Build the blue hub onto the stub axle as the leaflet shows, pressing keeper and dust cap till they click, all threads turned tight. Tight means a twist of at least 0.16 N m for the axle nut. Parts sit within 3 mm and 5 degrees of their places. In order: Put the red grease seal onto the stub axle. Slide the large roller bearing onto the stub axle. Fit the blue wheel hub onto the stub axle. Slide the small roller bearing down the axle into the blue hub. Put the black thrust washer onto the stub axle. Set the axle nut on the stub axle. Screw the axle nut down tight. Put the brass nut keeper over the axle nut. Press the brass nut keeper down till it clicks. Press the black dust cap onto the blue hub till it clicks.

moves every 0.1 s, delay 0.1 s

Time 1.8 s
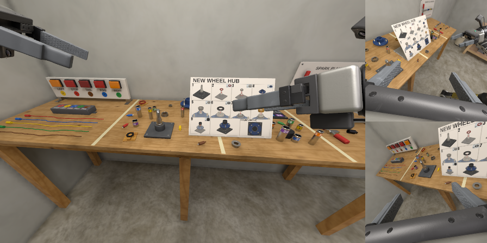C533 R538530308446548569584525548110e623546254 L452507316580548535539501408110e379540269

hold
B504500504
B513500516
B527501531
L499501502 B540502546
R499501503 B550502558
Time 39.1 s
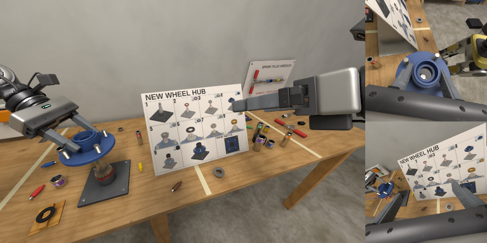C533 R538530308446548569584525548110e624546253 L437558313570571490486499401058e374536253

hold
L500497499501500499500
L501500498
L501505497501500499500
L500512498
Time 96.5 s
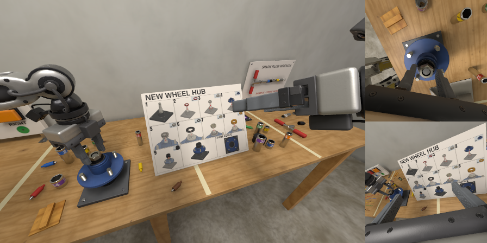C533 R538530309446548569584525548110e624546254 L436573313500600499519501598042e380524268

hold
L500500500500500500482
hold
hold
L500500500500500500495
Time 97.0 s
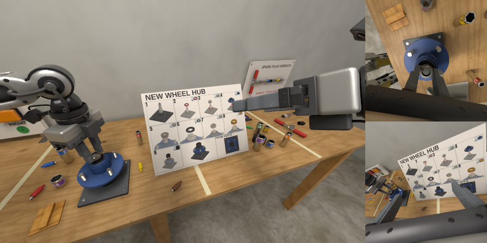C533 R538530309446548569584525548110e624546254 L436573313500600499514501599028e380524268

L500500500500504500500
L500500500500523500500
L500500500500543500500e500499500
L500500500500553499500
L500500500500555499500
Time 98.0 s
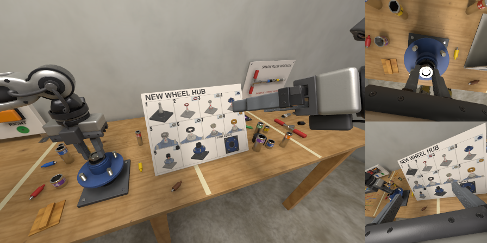C533 R538530309446548569584525548110e624546254 L436573313499600500599501510027e380525268

L500500500500555499500e500499499
L500500500500555499500
L500500500500555499500
L500500500499555499500
L500500500499555500500
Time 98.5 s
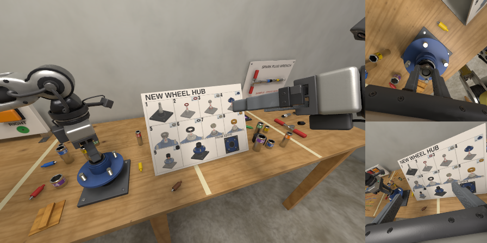C533 R538530309446548569584525548110e624546254 L436573313500600500562500422027e380525268

L500500500499555500500e500500501
L500500500499555499500
L500500500499555499500
L500500500499555500500e500498500
L500500500500555500500
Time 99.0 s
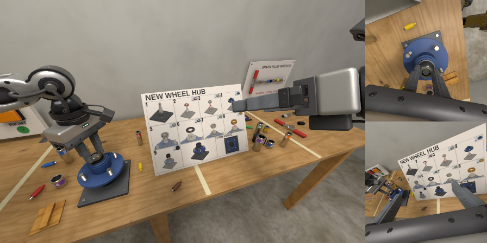C533 R538530309446548569584525548110e624546254 L436573313500600499458499409027e380526269

L500500500500555500500
L500500500500555500500
L500500500500555499500
L500500500499555499500e500499500
L500500500499555500500
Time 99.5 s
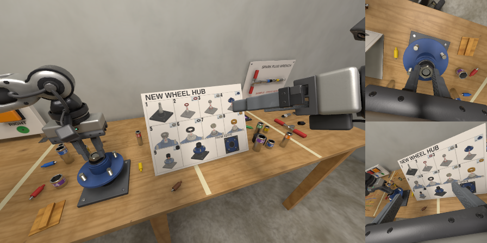C533 R538530309446548569584525548110e624546254 L436573313500600500403500477027e380527269

L500500500500555500500
L500500500500552499500
L500500500500533500500
L500500500500512500500
hold
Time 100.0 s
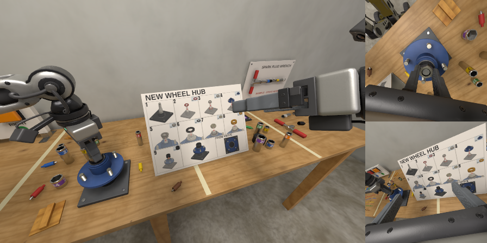C533 R538530309446548569584525548110e624546254 L436574313500600500420500561027e380527269

hold
L500499500500500500515
hold
L500500500
hold
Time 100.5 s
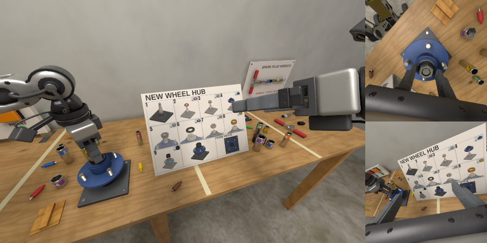C533 R538530309446548569584525548110e624546254 L436573313500600500422500562042e380527269

L500500500500488500500
L500500500500468500500e500497499
L500500500500453500500
L500500500500447500500
L500500500500446500500
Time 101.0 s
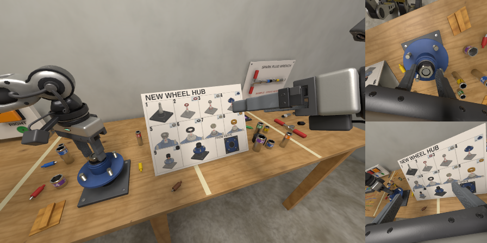C533 R538530309446548569584525548110e624546254 L436573313500600500400500507042e380527269

L500500500500447500500
L500500500500447500500e500498499
L500500500500447500500
L500500500500447501500
L500500500500446501500
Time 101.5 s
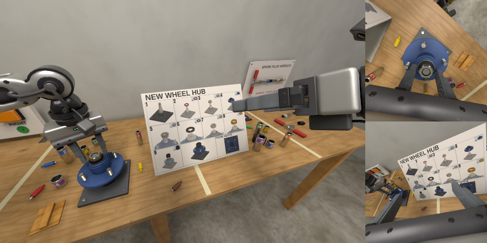C533 R538530309446548569584525548110e624546254 L436573313500600499438499422042e380526269

L500500500500446500500e500497499
L500500500500447500500
L500500500500447500500
L500500500500447500500
L500500500500447501500
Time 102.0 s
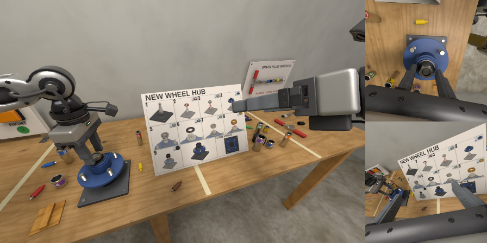C533 R538530309446548569584525548110e624546254 L436573313500600499521499402042e380526269

L500500499500447501500e500497499
L500500500500447500500
L500500500500446500500
L500500500500446501500
L500500500500447501500
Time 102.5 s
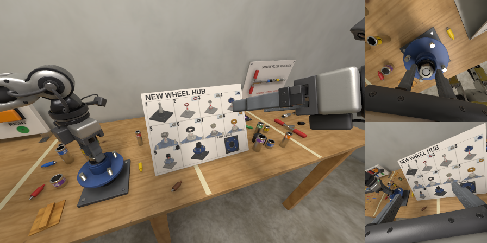C533 R538530309446548569584525548110e624546254 L436573313500600499593499463042e380525268

L500500500500447500500e500498499
L500500500500447500500
L500500500500447501500
L500500500500447501500
L500500500500446501500e500496499
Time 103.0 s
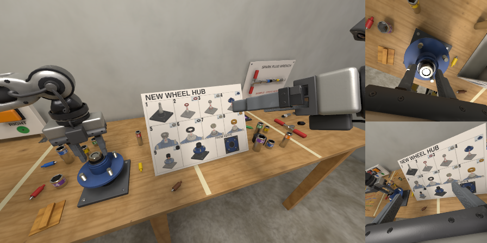C533 R538530309446548569584525548110e624546254 L436573313500600499583501556042e380525268

L500500500500446500500
L500500500501454500500
L500500500500466500500
L500500500500480500500
L500500500500492500500
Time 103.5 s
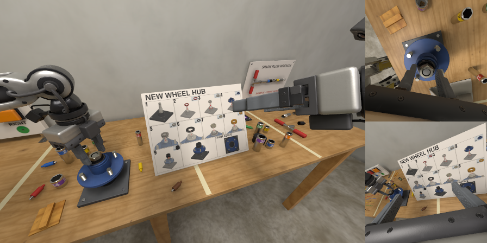C533 R538530309446548569584525548110e624546254 L436573313500600499518501598042e380524268

L500500500500498500500
hold
L500500500500500500482
hold
hold
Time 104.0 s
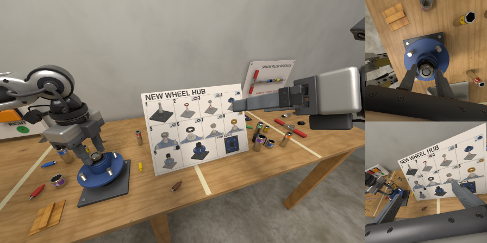C533 R538530309446548569584525548110e624546254 L436573313500600500514500599028e380524268

L500500500500501500495
L500500500500512500500
L500500500500533500500
L500500500500548500500
L500500500500553500500e500498500
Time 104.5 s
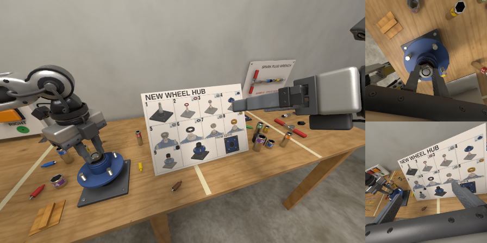C533 R538530309446548569584525548110e624546254 L436573313500600500552500585027e380525268

L500500500500554500500
L500500500500554500500
L500500500500554500500
L500500500500554500500
L500500500500554499500e500499499
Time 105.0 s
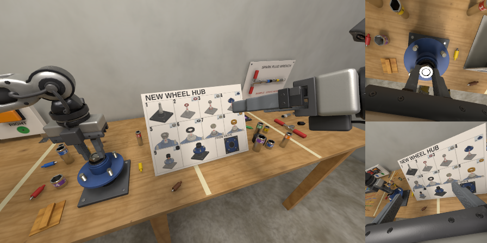C533 R538530309446548569584525548110e624546254 L436574313500600500599500513027e380525268

L500500500499554499500
L500500500500554500500
L500500500500554499500
L500500500500554499500
L500500500500554500500
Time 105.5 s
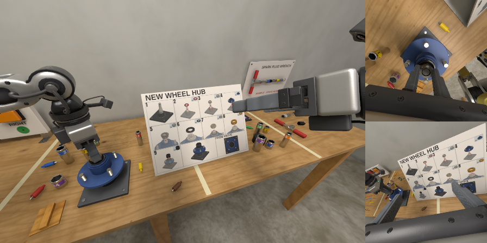C533 R538530309446548569584525548110e624546254 L436574313500600500566500424027e380526268

L500500500499554500500e500498500
L500500500499554499500
L500500500499554499500
L500500500499554500500
L500500500500547500500
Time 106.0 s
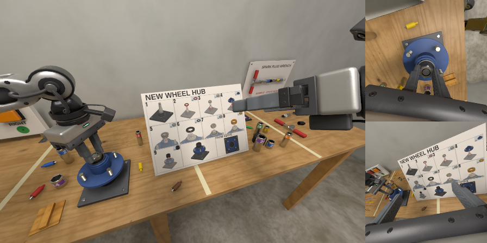C533 R538530309446548569584525548110e624546254 L436573313500600500464500407027e380526269

L500500500500535500500
L500500500500522500500
hold
hold
hold
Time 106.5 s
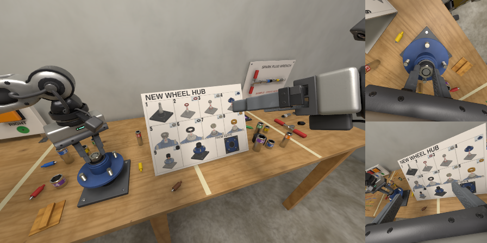C533 R538530309446548569584525548110e624546254 L436573313500600500436500424029e380527269

L500500500500502500515
hold
hold
hold
L500500500500492500500e500496499
L500500500500477500500
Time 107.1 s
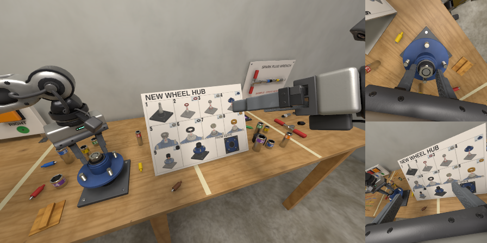C533 R538530309446548569584525548110e624546254 L436574313500600500435500424044e380526269

L500499500500465500500
L500500499500461500500
L500500500500470500500
L500500500500485500500
hold
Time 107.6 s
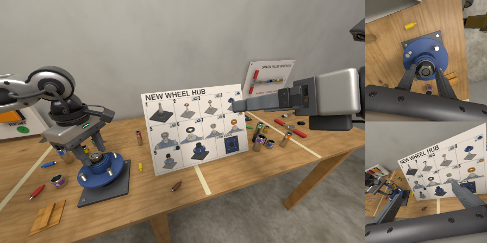C533 R538530309446548569584525548110e624546254 L436574313500600500482500402044e380526268

hold
L500489501
L501478505500499498500
L506478520499495494500
L509485535499491491513e510488515
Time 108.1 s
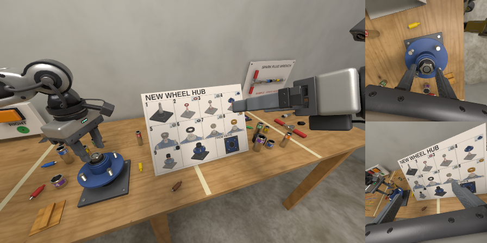C533 R538530309446548569584525548110e624546254 L436569314501600500486500401044e380525269

L511494545499489488500e513489519
L512500549500488487500e513494520
L512505550501487487500e514497521
L513506551502487487500
L513507551502488487500
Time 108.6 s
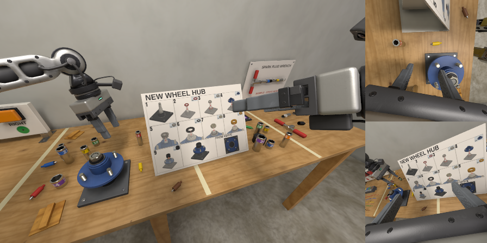C533 R538530308446548569584525548110e624546254 L442566336522598501506499400057e387521279

L514507551503488486500
L515508549504487487500
L518508548504487487500
L521510546505487487500
L524512545505487487500
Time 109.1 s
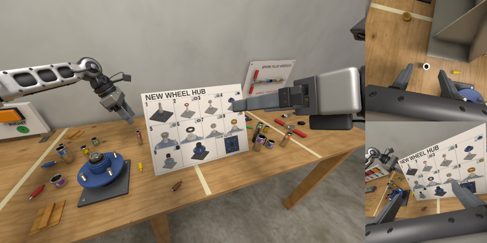C533 R538530309446548569584525548110e624546254 L450569363543590512529499404057e396523291

L527513542506488488500e520510519
L529513539506488489500
L531514534506489490500
L532515530506490490500
L532516527506490491500
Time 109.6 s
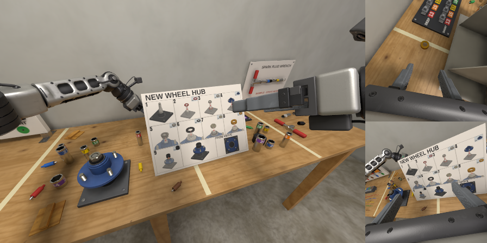C533 R538530309446548569584525548110e624546254 L464576384556577531549500413057e407530300

L532515523506491492500
L532515519506492493500
L531515516505493494500
L526513512504494495500
L520509509503495496500
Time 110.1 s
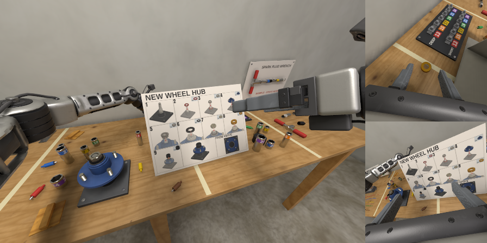C533 R538530309446548569584525548110e624546254 L482584397560564548562500422057e418538307

L510505505502497498500
L504502502501499499500
L500500500
hold
L500501500
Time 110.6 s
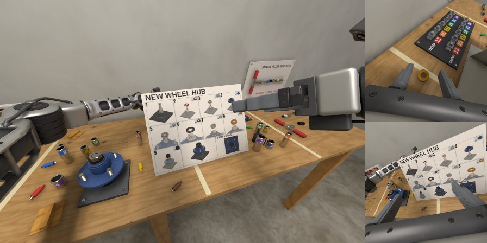C533 R538530309446548569584525548110e624546254 L486586398560561551565500424057e420539307

L503509503
L507517505
L508522505
L507523505
L505521504
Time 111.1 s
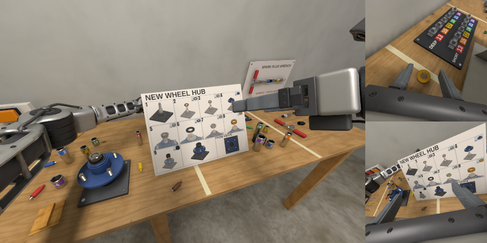C533 R538530309446548569584525548110e624546254 L489593400560561551565500424057e424543308

L503519502
L501515501
L500513500
L500507500
hold
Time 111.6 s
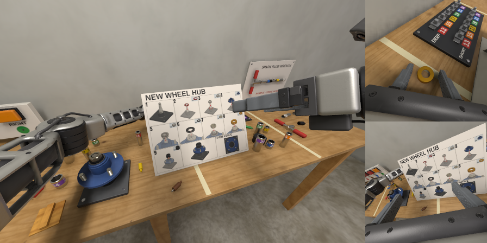C533 R538530309446548569584525548110e624546254 L490602401560561551565500424057e429550309

hold
L500499500500500500460
L499500500500500500460
L500500500500500500460
L500500500
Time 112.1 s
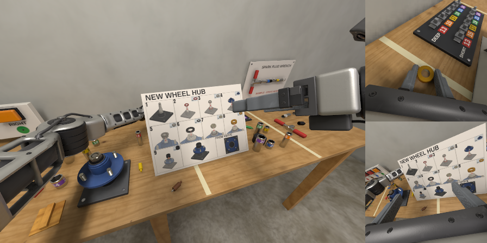C533 R538530309446548569584525548110e624546254 L490602401560561551565500424036e429550309

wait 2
L496489497
L491478492500501500500
L481472483500502500500
L473473474500503500500
L467474469500503500500e452476478
